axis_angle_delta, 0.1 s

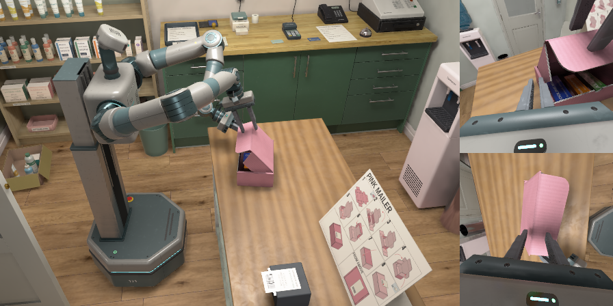R 644 -142 199, 33 -3 -94, -94 9 -33, 48. L 669 -48 92, 87 -26 -41, -28 -96 1, 14. Base. Camera 568 -1521 1192, 0 77 -63, 100 0 -1

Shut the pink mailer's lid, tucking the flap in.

right position: -0.7 -0.6 -2.2; rotation: -0.06 -0.93 0.35 4.3; gripper: 4.8
left position: 0.2 0.0 -1.2; rotation: 0.68 0.72 0.09 1.9; gripper: 1.4
base: 0.0 0.0 0.0
